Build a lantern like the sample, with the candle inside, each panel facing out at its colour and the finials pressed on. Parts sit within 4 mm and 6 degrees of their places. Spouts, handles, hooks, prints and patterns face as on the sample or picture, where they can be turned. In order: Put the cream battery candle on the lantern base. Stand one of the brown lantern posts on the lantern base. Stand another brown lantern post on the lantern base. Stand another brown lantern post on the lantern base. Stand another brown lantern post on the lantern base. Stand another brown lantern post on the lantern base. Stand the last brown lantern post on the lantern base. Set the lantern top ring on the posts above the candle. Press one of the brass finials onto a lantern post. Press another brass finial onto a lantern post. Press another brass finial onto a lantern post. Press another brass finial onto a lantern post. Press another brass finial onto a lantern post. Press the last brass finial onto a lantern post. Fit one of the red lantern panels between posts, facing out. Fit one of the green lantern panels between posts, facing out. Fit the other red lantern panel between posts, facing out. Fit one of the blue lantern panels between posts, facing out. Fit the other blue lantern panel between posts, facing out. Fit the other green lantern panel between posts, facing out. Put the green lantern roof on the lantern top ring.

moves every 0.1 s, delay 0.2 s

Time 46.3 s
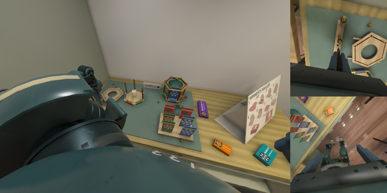C544 R575552255499600501566501425110e612509191 L421621368501600500531500595011e393559298 E548544

L553481528e520486546
L552484528e523482545
L553485528e527478545
L553485528
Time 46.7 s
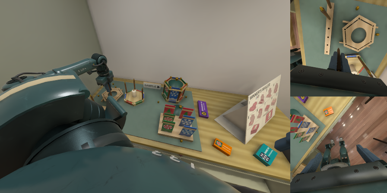C544 R575552255499600500566501425110e612508191 L441610378501600499531501595011e399554313 E548544

L554484528
L554485527
L554487527500500499500
L554490527
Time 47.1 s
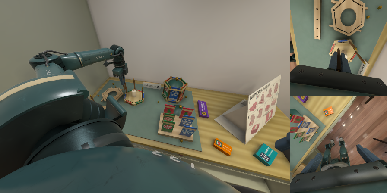C544 R575551255499600500566501425110e612508191 L463603390500600499530501595011e412543332 E548544

L553500526
L548515524
L535533518
L521544511500501499500
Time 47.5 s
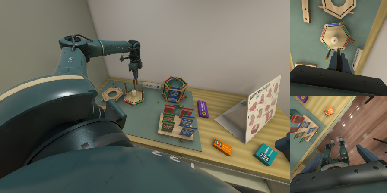C544 R575552255499600500566501425110e612508191 L485601401501600499530501595011e433533346 E548544

L508541505
L502528501
L499514500501500500500
L499504500
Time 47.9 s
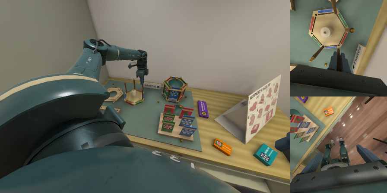C544 R575552255499600500566501425110e612508191 L493617405501600499530501595011e449537351 E548544

hold
hold
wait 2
L499503500500500501500
L499507500500500502500
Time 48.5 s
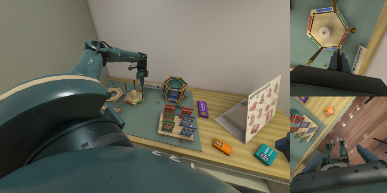C544 R575552255499600500566501425110e612508191 L493619405501600499530500595011e449538351 E548544

L499510500e507501501
L499511501
L500511501
L500511500
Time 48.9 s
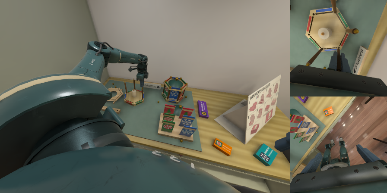C544 R575552255499600500566501425110e612508191 L492623406499600499530501595011e451539351 E548544

L501507500
L500503499
hold
hold
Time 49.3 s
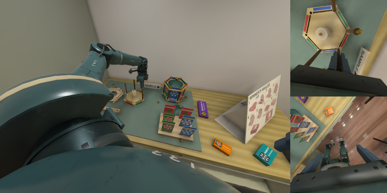C544 R575552255499600500566501425110e612508191 L492626406499600500530501595011e452540352 E548544

L500507499499500500500
L499512499
L499515499
L499516498
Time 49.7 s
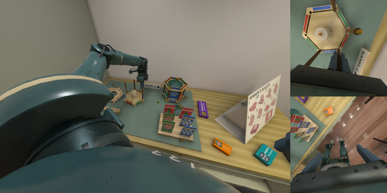C544 R575552255499600501566501425110e612509191 L493627406499600500530501595011e452541352 E548544

L499513498
hold
hold
hold
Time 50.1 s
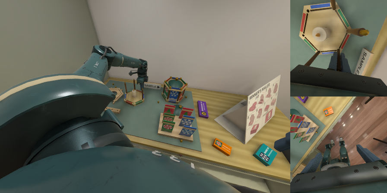C544 R575552255499600501566501425110e612509191 L492630406499600500530500595011e453542352 E548544

L499504499
L500501500500500500512
L500500500
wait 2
L500498500
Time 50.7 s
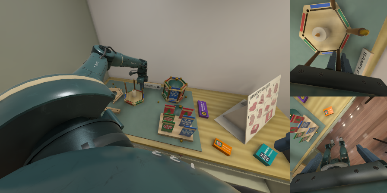C544 R575552255499600500566501425110e612508191 L492630406499600500530500595021e453542352 E548544

L500489500
L500476500
L499460500
L497450499500500500509
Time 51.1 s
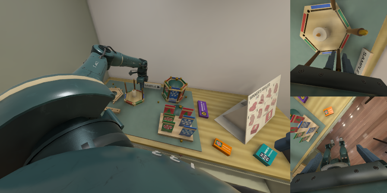C544 R575552255499600500566501425110e612508191 L492628406499600500530500595023e452541352 E548544

L490448496500499500500
L478454491
L463471485499498500500
L450485479499496500500
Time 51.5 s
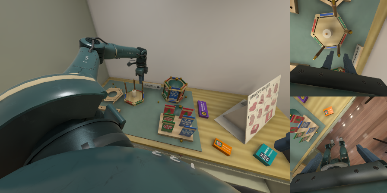C544 R575552255499600500566501425110e612508191 L491609405500600500530500595032e444534350 E548544

L444495477500495501500
L443498476500495501500
L445499476500496500500
L444500476499496500500
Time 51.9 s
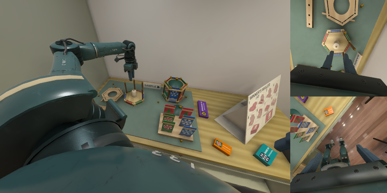C544 R575552255499600500566501425110e612508191 L472600397500600500525500597032e424536341 E548544

L445500476499495501500
L445500476499495501500e470524461
L444500475500496500500e473523459
L445501476500496500500e478519461
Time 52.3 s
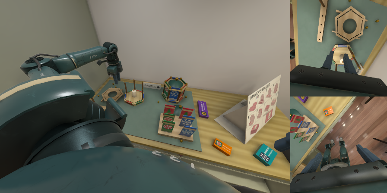C544 R575552255499600500566501425110e612509191 L449600387500600500519500598032e406546326 E548544

L445501475499495501500e482514463
L446503476499495501500e485511464
L449509478e487508464
L456515480500498500500e491507471
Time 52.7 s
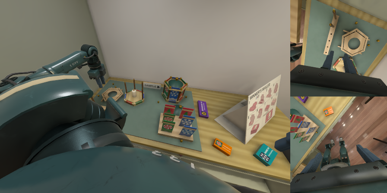C544 R575552255499600500566501425110e612508191 L426600376500600500513500599032e396554309 E548544

L473519488e495506481
L488519495e499506492
L497512499e500502498
L500504500
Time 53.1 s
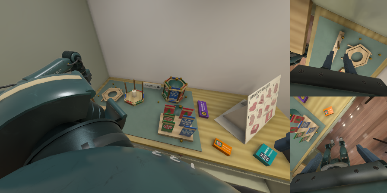C544 R575552255499600500566501425110e612508191 L408607368500600500509500600032e392558296 E548544

hold
hold
L500509501500500500493
L499519501499500499500
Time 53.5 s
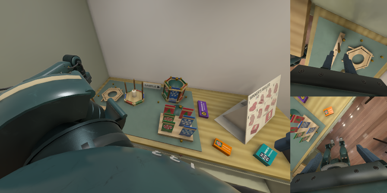C544 R575552255499600500566501425110e612508191 L408609368500600500509500600032e392558295 E548544

L498531500e502508500
L499538500e503511500
L499537500e503510501
L499531500e503508501
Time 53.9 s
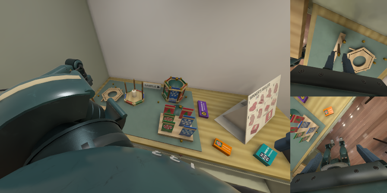C544 R575552255499600500566501425110e612508191 L408617368501600499509501600025e392559296 E548544

L500522500
L500515500
L500507500
L500502500
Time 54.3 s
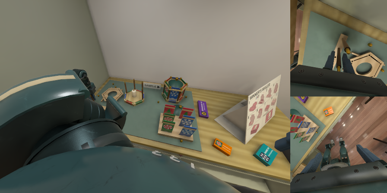C544 R575552255499600500566501425110e612508191 L408631368501600499509501600025e394563297 E548544

hold
L500500500500500500476
hold
hold
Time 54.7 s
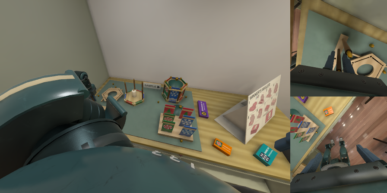C544 R575552255499600500566501425110e612508191 L408632368501600499509501600024e394563297 E548544

hold
hold
hold
L500488500
L503476500500501500500
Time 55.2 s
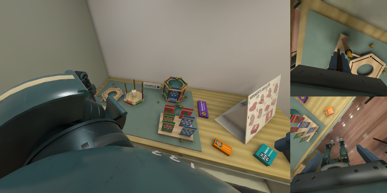C544 R575552255499600500566501425110e612508191 L408632368501600499509501600011e394563296 E548544

L515467501500504500500e498492502
L530465503500508500500e501495508
L545473506500514500500e504494517
L556483507500519500500e506491524
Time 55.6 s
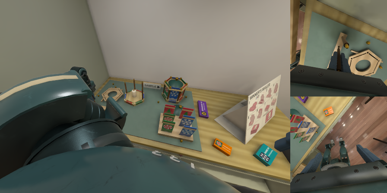C544 R575552255499600500566501425110e612508191 L412621369501600499513501599011e393560297 E548544

L560491506500521500500e509492528
L561494506500522499500e512491532
L561495506500522499500e515488535
L560495507500521499500e519484538
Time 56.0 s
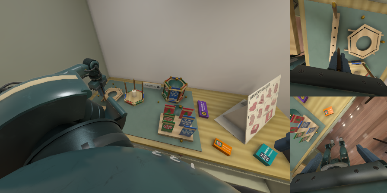C544 R575552255499600500566501425110e612508191 L435614371500600499540500592011e397556309 E548544

L561495507500521499500
L561497507500521499500
L557505505500518499500
L550512504500513499500
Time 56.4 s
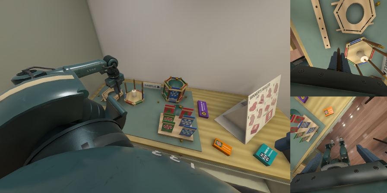C544 R575552255499600500566501425110e612508191 L457612373501600499563500577011e403550322 E548544

L532518503
L514520502
L502513500500500499500
hold
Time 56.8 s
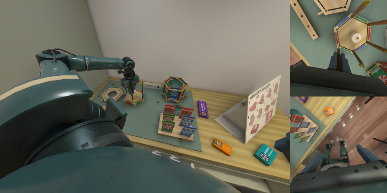C544 R575552255499600500566501425110e612508191 L476616375500600499577501564011e416541336 E548544

hold
hold
hold
hold
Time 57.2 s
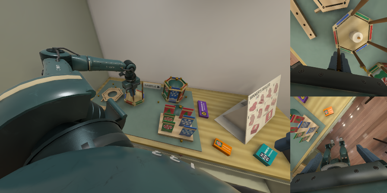C544 R575552255499600500566501425110e612508191 L477620375501600499577500564011e417540337 E548544

L499500501
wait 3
L500504500
L500508500500500501500
L500510500
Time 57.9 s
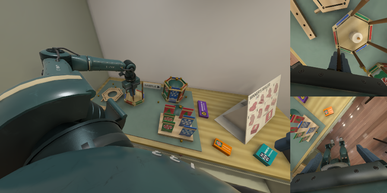C544 R575552255499600500566501425110e612508191 L477620375501600499577500564011e417540337 E548544

L500511500
L500512500
L500511499
hold
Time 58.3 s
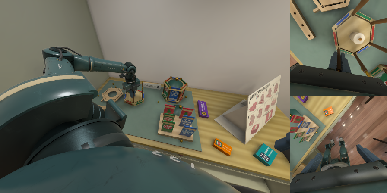C544 R575552255499600500566501425110e612508191 L477624375500600498577501564011e419540338 E548544

L500503500
hold
hold
L499507500
L499512499
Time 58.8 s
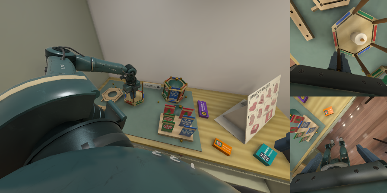C544 R575552255499600501566501425110e612508191 L477626375500600499577501564011e420540339 E548544

L499515499499500500500e505503503
Re500502500 L499516499e504504503
hold
L498508499
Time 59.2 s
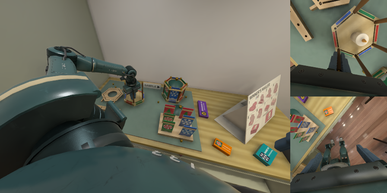C544 R575552255499600501566501425110e612508191 L477629375500600499577501564011e421540340 E548544

hold
hold
L499504499
L500501499500500500512
hold
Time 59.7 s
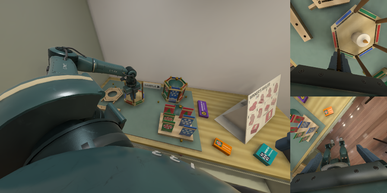C544 R575551255499600501566501425110e612508192 L477629376500600499577500564011e421540340 E548544

L500500500
hold
L500498500
L500489500
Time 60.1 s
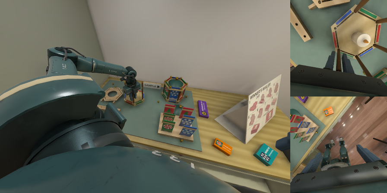C544 R575551255499600500566501425110e612508191 L477629375500600499577501564023e421540339 E548544

L500477500
L500461500
L498450500500499500509
L488448499500498500500
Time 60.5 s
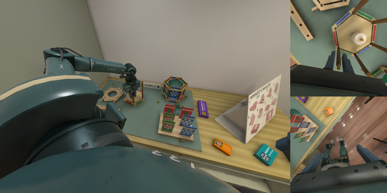C544 R575551255499600500566501425110e612508191 L477623375501600499577500564023e419540338 E548544

L475455498499495500500e479505482
L458470498499489501500e474507475
L446485497500484501500
L439495496500480501500
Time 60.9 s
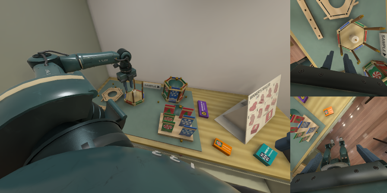C544 R575552255499600500566501425110e612509191 L470603375501600499574500568032e411543332 E548544

L439497497500479500500
L440499497500480501500
L438500497500480501500e483511468
L439499497500480501500e487512471
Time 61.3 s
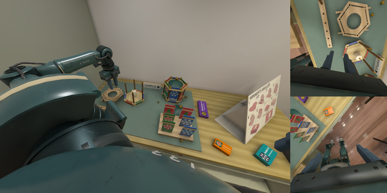C544 R575552255499600500566501425110e612509191 L442601373501600499548500587032e398548314 E548544

L440499496500480500500
L441501496500480501500
L442503497500481501500e494503483
L445508497500485501500e496505487
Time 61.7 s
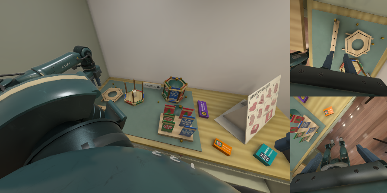C544 R575552255499600500566501425110e612509191 L420600372501600499524501597032e394551304 E548544

L453515497500489500500
L470519498
L487518500
L498512501500500501500
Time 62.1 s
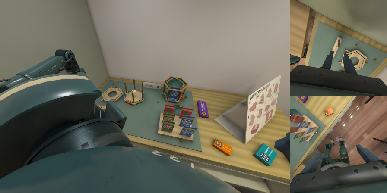C544 R575552255499600500566501425110e612509191 L398605371501600499504501600032e391553298 E548544

hold
L501500500
hold
hold
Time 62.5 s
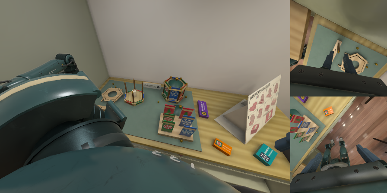C544 R575552255499600500566501425110e612509191 L397609371500600499504501600032e391553297 E548544

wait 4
L500510499500500500493
L500520499500500499500e501507499
L499531500e502509500
L499538500e503511502
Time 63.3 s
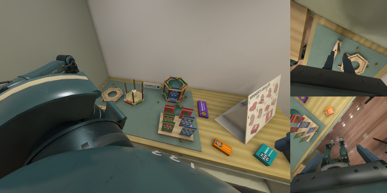C544 R575552255499600500566501425110e612509191 L397612371500600499504501600025e391553297 E548544

L499537500e503509501
L500531500e503509503
L500522500
L500514500
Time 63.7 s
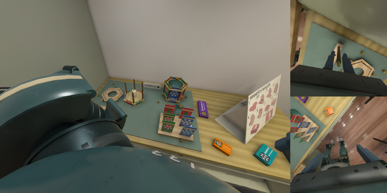C544 R575552255499600500566501425110e612509191 L397627371501600499504501600025e392557298 E548544

L500507500
L500502500
hold
L500499500500500500475
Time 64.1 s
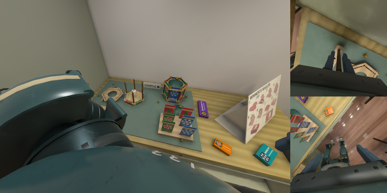C544 R575551255499600500566501425110e612508191 L397632371501600499504501600025e393559299 E548544

L500500500
hold
hold
hold
hold
